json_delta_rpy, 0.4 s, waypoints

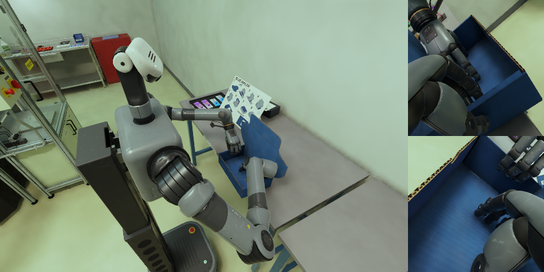R 473 -43 897, 1 2 -100, 10 99 2, 96, tips 17 -8 122, 29 106 123, 6 107 125, -18 107 121. L 474 130 948, -1 -7 -100, 6 100 -7, 18, tips 17 -29 122, 25 -64 124, 6 -64 124, -14 -64 121. Base. Camera 22 -527 1737, 30 70 -64, 90 -43 -5

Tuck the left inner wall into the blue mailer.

{"right": {"position": {"x": -0.7, "y": -2.2, "z": -10.1}, "rotation": {"roll": -1.4, "pitch": 0.8, "yaw": 0.0}, "thumb": {"thumb_x": 0.1, "thumb_y": 0.6, "thumb_z": 0.2}, "index": {"index_x": 0.0, "index_y": -0.4, "index_z": 0.2}, "middle": {"middle_x": 0.0, "middle_y": -1.5, "middle_z": 1.0}, "ring": {"ring_x": 0.1, "ring_y": 0.0, "ring_z": 0.0}}, "left": {"position": {"x": 6.0, "y": 18.3, "z": 41.0}, "rotation": {"roll": -1.1, "pitch": 0.2, "yaw": 0.0}, "grip": 0.31, "thumb": {"thumb_x": 0.1, "thumb_y": 6.8, "thumb_z": 1.0}, "index": {"index_x": 0.8, "index_y": -7.5, "index_z": 0.3}, "middle": {"middle_x": 0.0, "middle_y": -6.6, "middle_z": 0.3}, "ring": {"ring_x": -0.5, "ring_y": -6.3, "ring_z": 0.0}}}
